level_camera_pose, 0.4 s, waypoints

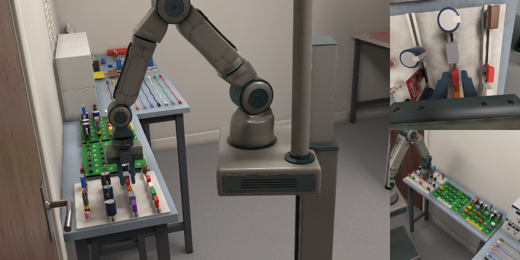R -254 680 1337, 0 100 0, 97 0 25, 24. Base. Camera 725, -2 36 93, 100 6 0
R437670584500600500597500525024 B500500500

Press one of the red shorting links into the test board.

R437671584499600500597501525024
